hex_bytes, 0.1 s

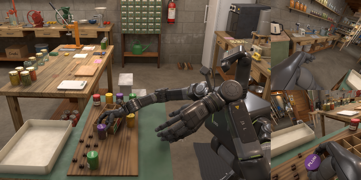R -194 780 1124, -52 71 -47, -67 0 74, 49, tips 16 14 125, 24 78 125, 7 78 125, -9 40 63, -21 39 56. L 100 426 637, -73 59 34, 46 5 89, 96, tips 15 12 123, 21 -106 124, 4 -106 125, -13 -107 122, -28 -104 102. Base. Camera 871, 0 43 90, 100 0 0

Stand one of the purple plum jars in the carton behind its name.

86180879E800800800A59800800800800800800800800800800800800800800800804800809800800800000800800800800800800800800800800800800800800800800800800
